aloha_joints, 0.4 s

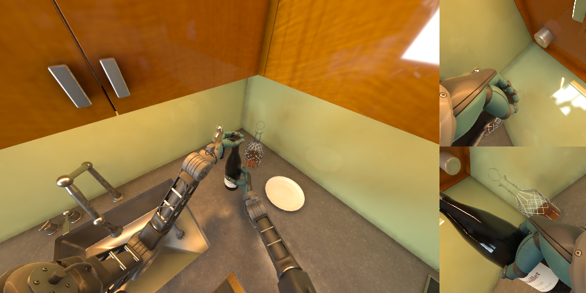R joints 53 -14 -85 28 -138 -25 -74, 618 274 123, -3 100 0, 100 3 0, 79, tips 15 5 124, 21 103 125, 4 94 126, -13 96 122. L joints 12 13 0 121 7 -50 91, 633 252 345, 78 -61 -16, -62 -79 -2, 0, tips 15 -42 122, 24 -57 123, 5 -58 124, -10 -46 60. Torso joints 488. Base. Camera 225 50 741, 57 44 -70, 61 -79 0
[0.215, 0.229, 0.006, 2.112, 0.118, -0.868, 1.595, 0.00, 0.015, -0.042, 0.122, 0.024, -0.057, 0.123, 0.005, -0.058, 0.124, -0.010, -0.046, 0.060, 0.934, -0.249, -1.489, 0.491, -2.405, -0.439, -1.294, 0.82, 0.015, 0.005, 0.124, 0.021, 0.103, 0.125, 0.004, 0.094, 0.126, -0.013, 0.096, 0.122, 0.488, 0.000, 0.000, 0.000]

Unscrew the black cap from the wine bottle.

[0.229, 0.165, -0.072, 2.124, -0.225, -0.952, 1.801, 0.00, 0.020, -0.073, 0.106, 0.021, -0.046, 0.119, 0.005, -0.045, 0.117, -0.010, -0.044, 0.059, 0.930, -0.246, -1.482, 0.499, -2.402, -0.432, -1.306, 0.66, 0.018, 0.050, 0.114, 0.020, 0.079, 0.129, 0.004, 0.080, 0.124, -0.013, 0.091, 0.122, 0.489, 0.000, 0.000, 0.000]
